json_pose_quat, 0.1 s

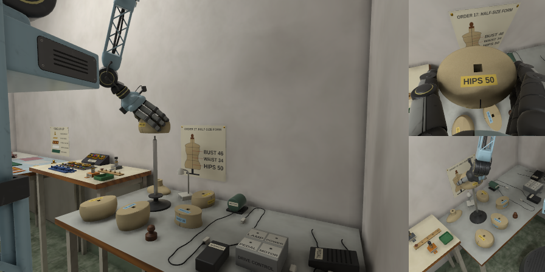R 688 8 415, 58 -42 -70, -59 -80 0, 152, tips 0 -96 174, 30 88 179, 0 96 176, -30 90 178. Camera -273 -475 415, 97 23 -6, 23 -97 0
{"arm": {"position": [0.688, 0.008, 0.415], "rotation": [0.119, 0.876, -0.289, 0.368], "gripper": 0.152, "thumb": [0.000, -0.096, 0.174], "index": [0.030, 0.088, 0.179], "middle": [0.000, 0.096, 0.176], "ring": [-0.030, 0.090, 0.178]}}

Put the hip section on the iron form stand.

{"arm": {"position": [0.690, 0.008, 0.400], "rotation": [0.118, 0.875, -0.288, 0.371], "thumb": [0.000, -0.069, 0.183], "index": [0.030, 0.079, 0.182], "middle": [0.000, 0.075, 0.183], "ring": [-0.030, 0.075, 0.184]}}
